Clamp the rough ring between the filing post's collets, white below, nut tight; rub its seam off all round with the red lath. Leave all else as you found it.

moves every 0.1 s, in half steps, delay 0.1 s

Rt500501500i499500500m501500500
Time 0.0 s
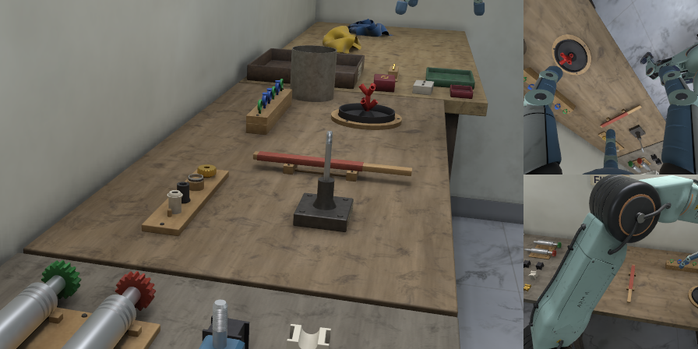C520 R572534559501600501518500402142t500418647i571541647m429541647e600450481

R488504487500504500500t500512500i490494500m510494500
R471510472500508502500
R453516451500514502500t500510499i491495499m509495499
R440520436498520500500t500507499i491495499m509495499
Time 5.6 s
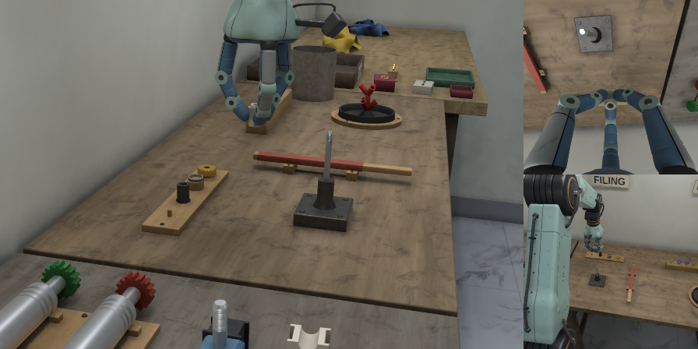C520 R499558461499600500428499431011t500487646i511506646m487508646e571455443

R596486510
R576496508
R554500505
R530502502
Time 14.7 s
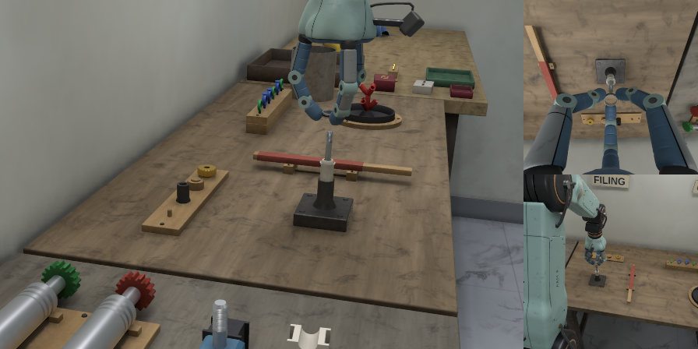C520 R520559463500600500431500428018t500483646i515509646m485509646e585444442

R500544500
R500550500
R500546500
R500540500
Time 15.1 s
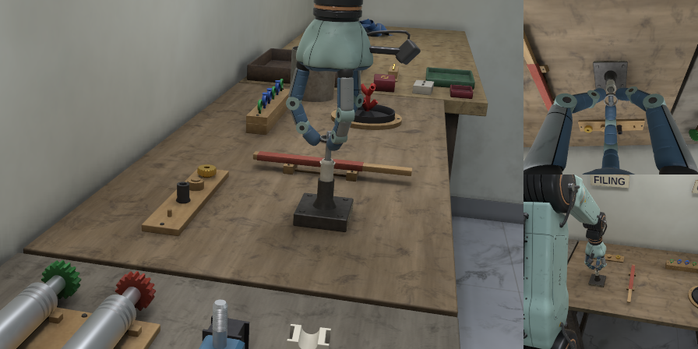C520 R520569463500600500431500428018t500483646i515509646m485509646e580448443

R500530500
R502522500
hold
R500502500
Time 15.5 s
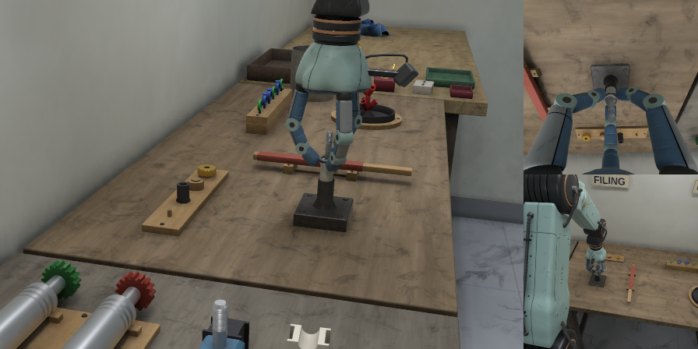C520 R520574463500600500431500428018t500483646i515509646m485509646e577450444

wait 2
Rt500501500i499499499m502499499
R500498500t500501500i499500500m500500501
R500496500t500498500i502501500m498501500
R500490500t500496500i504502500m496502500
R498470500t500489500i510506500m491505499
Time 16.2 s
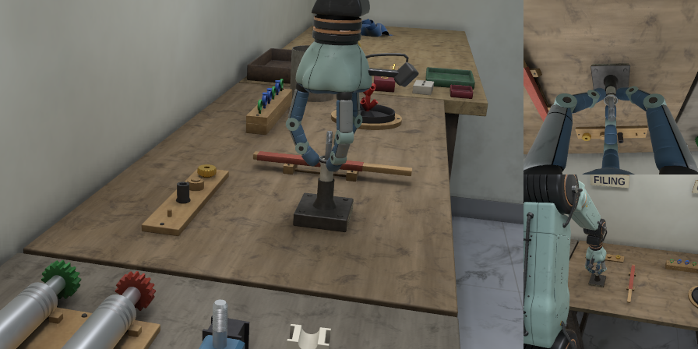C520 R520574463500600500431500428020t500483646i516509646m484509647e578450444

R498448500t500489500
R490428500
R473422503t500497500
R440454506
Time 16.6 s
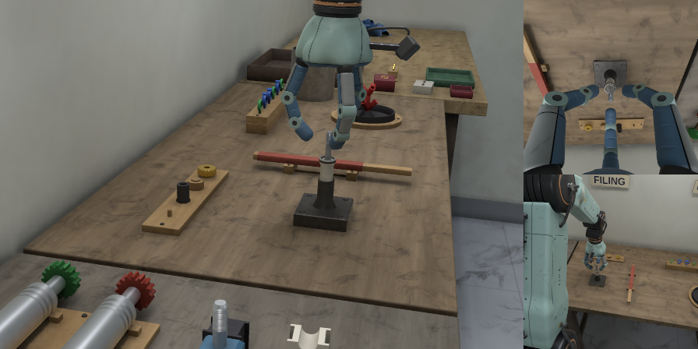C520 R519561463500600500431500428041t500471646i525514646m475514646e584445442

R409494507
R396526507
R398544507
R405552507
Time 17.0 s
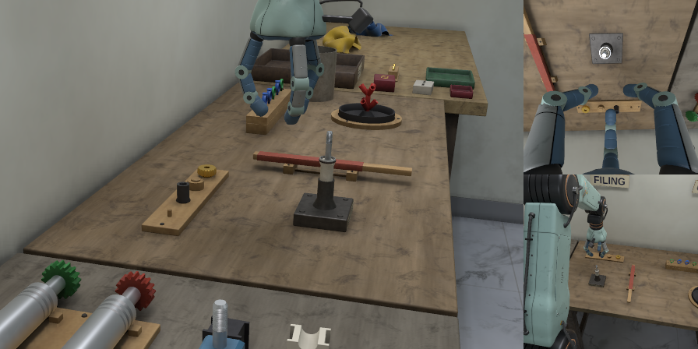C520 R502559465501600500431500428042t500470646i525515646m475514646e574453444

R409556507
R413556506
R421552506
R436542505
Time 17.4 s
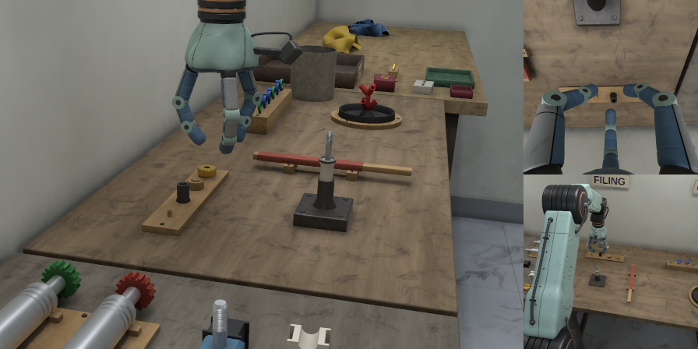C520 R480572467501600500431501428042t500470646i525515646m475514646e554475448

R454532505
R477516503
R494506501
hold
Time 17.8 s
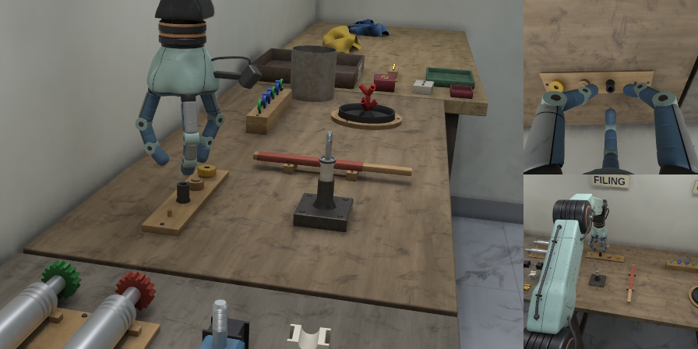C520 R472577468501600500431500428042t500470646i525515646m475514646e550483449

hold
R498516500t500505500i496498500m504498500
R498532502
R500540502t500505500i496498500
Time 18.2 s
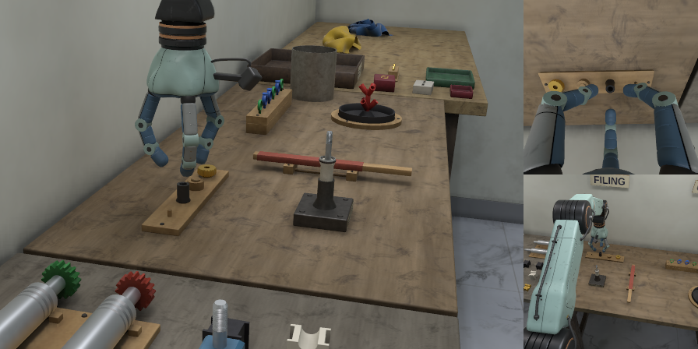C520 R472578468500600500431500428041t500472646i525515646m475514646e550483449

R500540500t500505500i496497500m504498500
R500532500t500505500i496497500m504498500
R500522500t500505500i496497500
R500512500t500505500i496498500m504498500
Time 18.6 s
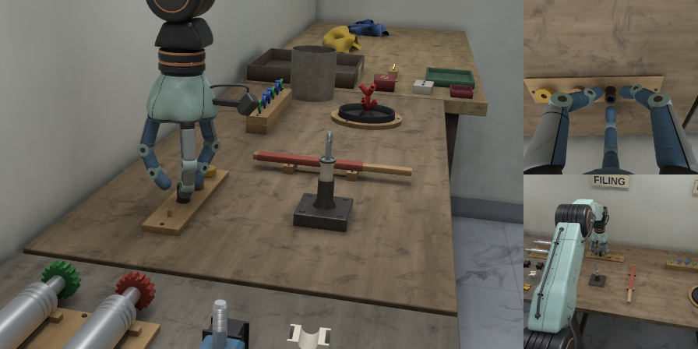C520 R472586468500600500431500428029t500479646i520511647m480512646e548487450

R500506500t500505500i496498500m504498500
Rt500505500i496498500m504498500
Rt500505500i496498500m504498500
Rt500505500i496498500m504498500
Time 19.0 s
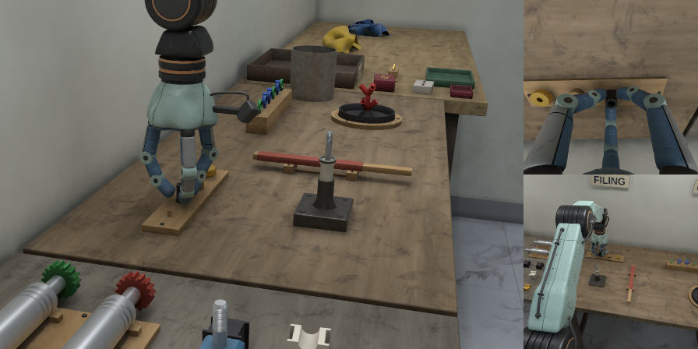C520 R472588468500600500431500428018t500485647i515509647m484509646e548488450

R500496500t500499500i499500500m504497500
R500482500m502499500
R500462498t500506497i493495496m505497497
R511438498t500512495i487492493m511494493
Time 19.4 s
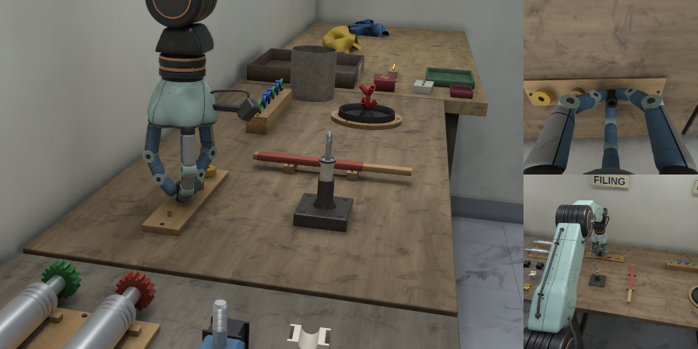C520 R472585468500600500431500428015t500485647i514508647m487508647e549486450

R525422499
R549420498i487493493m511494494
R573428495
R588436492i486492493m511494494
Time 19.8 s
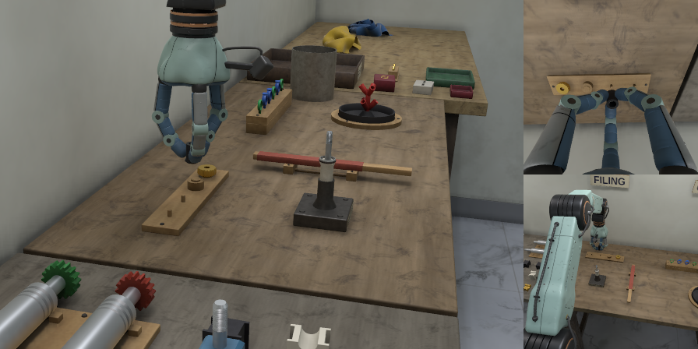C520 R477572467500600500431500428011t500488646i513508647m488507646e555475449

R594442491t500510495i484491491m513493493
R596448491t500512494i483490490m515493491
R598456492i482490490m516493491
R598470492
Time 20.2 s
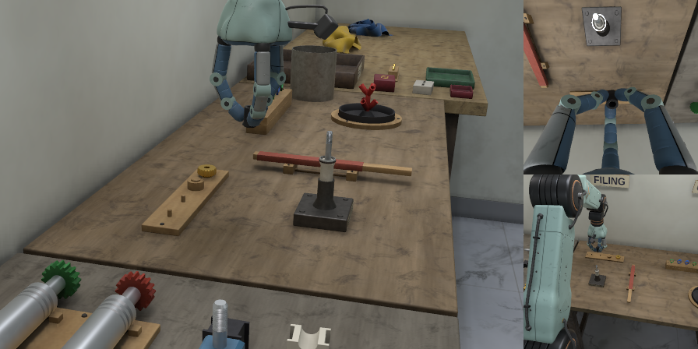C520 R500558465499600500431500428011t500488646i513508647m488506646e575452444

R593484493
R575496495
R554502495
R527502497t500510495i485492491m513495493
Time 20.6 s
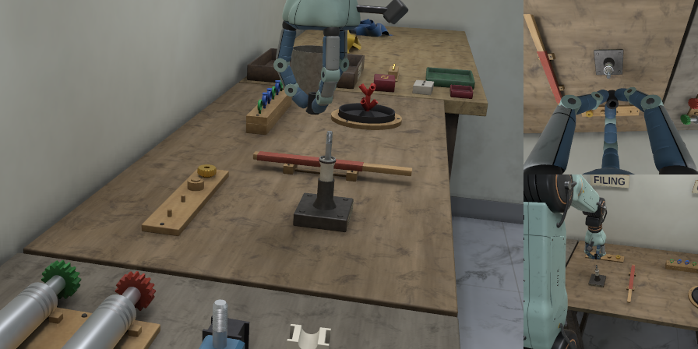C520 R518555463499600500431500428011t500488646i513508647m488507646e587443441

R508502500t500508496i487493493m511496495
hold
R500500500
R500502500m512496494
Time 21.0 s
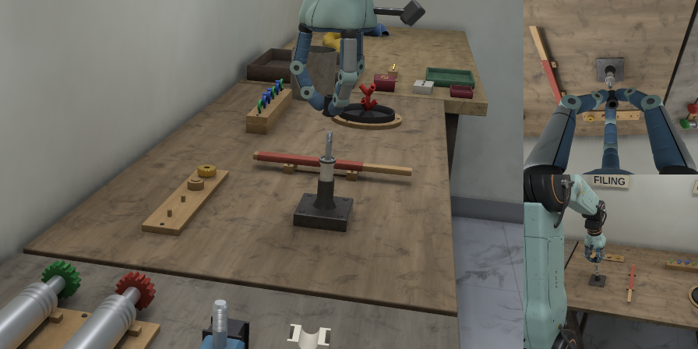C520 R520555463500600500431500428011t500488646i513508647m488507646e587443441

R502512502
R503524505
R504526503
R502524500
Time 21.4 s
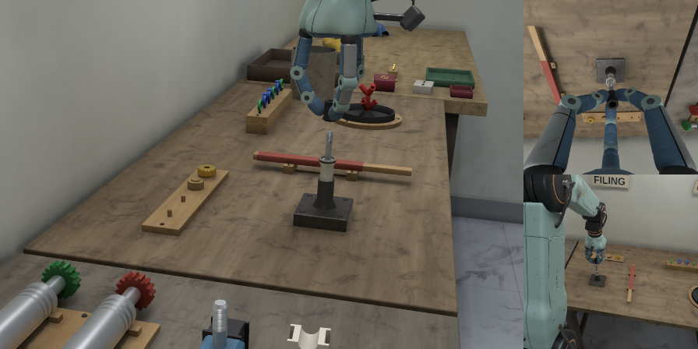C520 R521558464500600500431500428011t500488646i513508647m488507646e586444442

R500526500
R500530500
R500536500
R500538500
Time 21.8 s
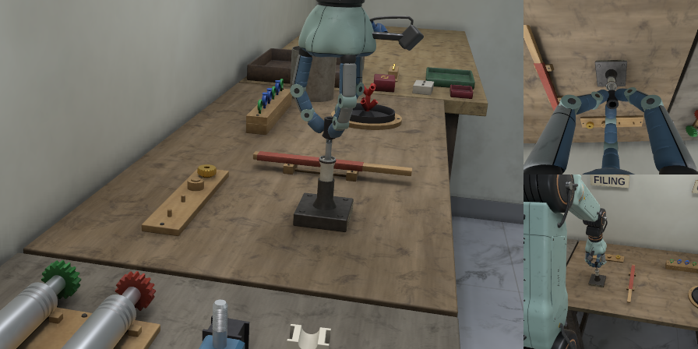C520 R521564464500600500431500428011t500488646i513508647m488507646e582446443

R500530500i486493492m512497494
R500520500
R500510500
hold
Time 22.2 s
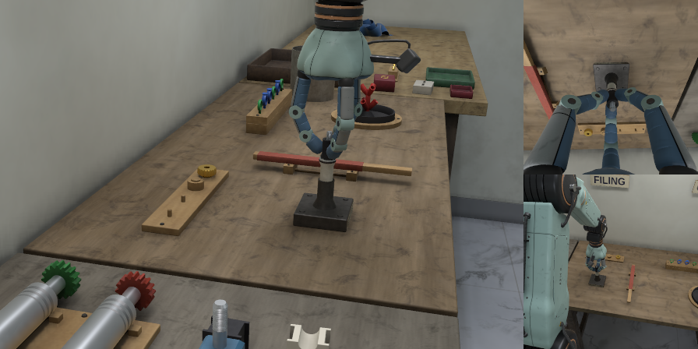C520 R521570464500600500431500428011t500488646i513508647m488508646e580448444

Rt500509496i486493492m513496494
Rt500510495i484492491m515495492
Rt500508496i487494493m512496494
R500500500t500502499i495498498m504498498
Rt500499500i501500500m499500500
R500498500t500496500i503501500m497502500
R500490500t500495500i504502500m496503500
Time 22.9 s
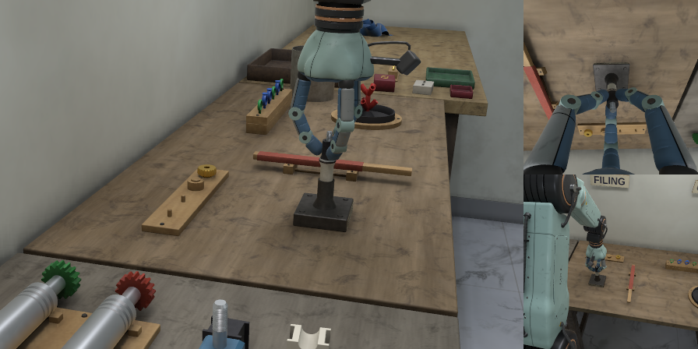C520 R521570464500600500431500428013t500488646i513509647m487508646e580448444

R500470500t500481500i515508500m485509500
R497450504t500482500i514507500m486507500
R479440514t500487500i510505500m490505500
R457446528500498500500
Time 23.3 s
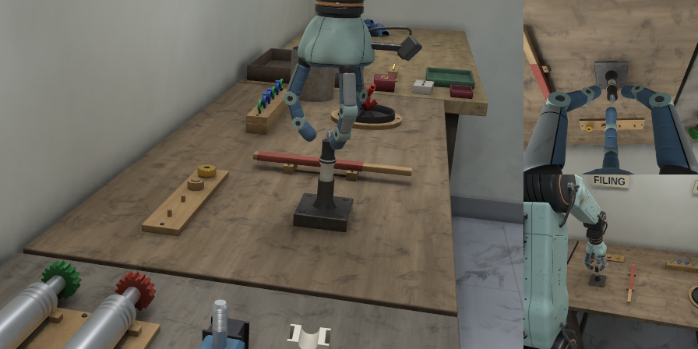C520 R520564464500600500431500428041t500472647i525515647m476515646e583446443

R435478546500490500500
R421512555500478500500
R416534558500464500500
R421546555500454502500
